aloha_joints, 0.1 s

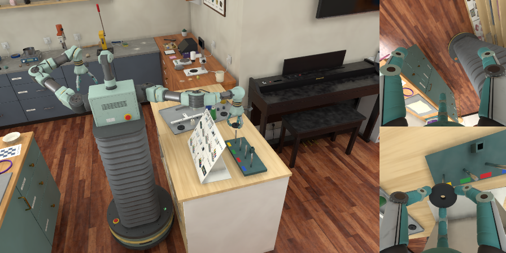R joints 82 141 -95 67 -111 100 -60, -173 -746 180, 1 0 -100, -70 72 0, 52, tips 0 -34 146, 30 17 146, -29 16 146. L joints 117 45 -87 112 -109 128 -65, 404 205 378, 0 0 -100, 0 -100 0, 142, tips 0 82 147, 71 -41 147, -71 -41 147. Torso joints 439. Base. Camera -1569 -120 1232, 80 -18 -57, -25 -97 -5
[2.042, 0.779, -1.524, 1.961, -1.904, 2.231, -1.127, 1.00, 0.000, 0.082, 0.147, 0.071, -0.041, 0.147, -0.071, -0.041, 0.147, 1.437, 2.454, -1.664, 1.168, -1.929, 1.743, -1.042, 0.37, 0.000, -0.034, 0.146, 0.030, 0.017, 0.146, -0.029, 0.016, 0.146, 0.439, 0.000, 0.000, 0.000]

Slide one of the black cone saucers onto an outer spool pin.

[2.042, 0.780, -1.525, 1.961, -1.905, 2.231, -1.128, 1.00, 0.000, 0.082, 0.147, 0.071, -0.041, 0.147, -0.071, -0.041, 0.147, 1.485, 2.445, -1.711, 1.142, -1.941, 1.703, -1.041, 0.26, 0.000, -0.025, 0.143, 0.019, 0.011, 0.142, -0.018, 0.009, 0.142, 0.439, 0.000, 0.000, 0.000]
